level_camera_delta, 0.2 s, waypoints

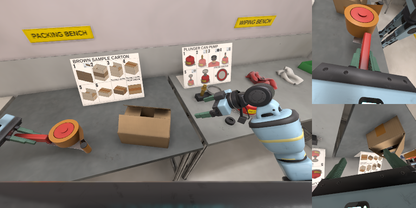R 214 404 383, -59 70 39, -55 0 -83, 110. L -498 452 251, 78 63 1, -2 4 -100, 22. Base. Head 0 45. Camera 596, 0 71 71, 100 0 0

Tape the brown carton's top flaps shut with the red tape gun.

R500501500 L514449511508503500478 B501499500 E500499
